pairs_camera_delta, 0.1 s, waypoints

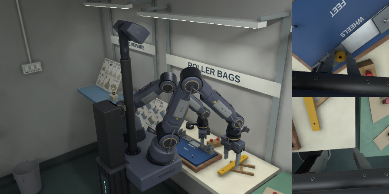R 429 313 1394, 6 92 39, 57 29 -77, 58. L 352 297 1742, 5 92 38, 18 -39 91, 26. Base. Camera 1030, -6 -92 -38

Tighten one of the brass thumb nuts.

R: position x=+0 y=+0 z=+0 rotation rx=-0.3 ry=+0.2 rz=-0.2 | L: position x=-1 y=+1 z=+0 rotation rx=+2.3 ry=+38.8 rz=+16.3 grip=-10 | base forward=+0 left=+0 turn_left=+0.0
